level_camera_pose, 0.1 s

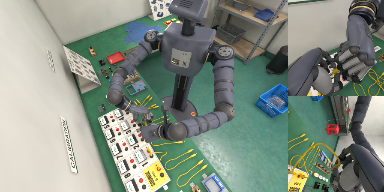R -49 678 303, 23 72 -65, 95 -2 31, 2, tips 18 34 106, 18 57 108, 7 45 63, -10 42 56, -22 42 51. L -50 688 300, -15 82 55, 96 0 27, 7, tips 18 -30 106, 18 -61 107, 7 -44 63, -11 -43 56, -22 -42 51. Base. Camera 975, -7 81 59, 100 9 0
R488669326523572435595498531002t500500500i500500500m500500500r500500500l500500500 L487672325485582555596500527007t500500500i500500500m500500500r500500500l500500500 B500500500

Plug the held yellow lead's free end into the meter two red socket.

R488669326523572435595498531000t500507496i502491494m500499501l501499500 L487672325485582555596500527014t499505500i499494501m500502507r500502507l501502506
